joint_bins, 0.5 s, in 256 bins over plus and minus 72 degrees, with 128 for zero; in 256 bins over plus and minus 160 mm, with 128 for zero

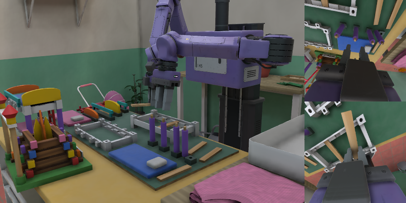R joints 156 -11 27 118 -1 -38 63, 415 -70 122, 8 -3 -100, -26 -97 1, 20. L joints 96 43 90 100 -60 -106 -89, 544 161 177, 18 0 -98, -2 100 0, 30. Torso joints 682. Base. Camera 1152 918 440, -58 -78 -25, -80 60 -3

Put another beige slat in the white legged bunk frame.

119 122 134 129 109 141 129 0 116 126 131 86 129 128 86 80 127 128 128 128
